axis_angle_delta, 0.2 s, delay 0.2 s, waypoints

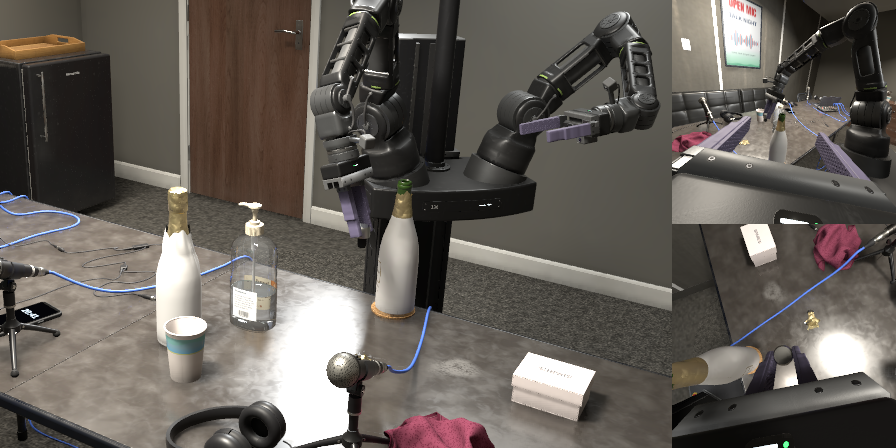R 475 -371 233, 27 21 -94, 62 -78 1, 28. L 386 57 406, 1 -99 -17, -99 1 -11, 110. Camera 1956 -882 811, -90 28 -34, 28 96 5

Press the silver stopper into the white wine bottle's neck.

right position: -2.3 2.8 9.0; rotation: 0.01 0.11 -0.99 4.4; gripper: 0.0
left position: 0.0 0.1 -0.1; rotation: 0.60 -0.58 0.55 0.1
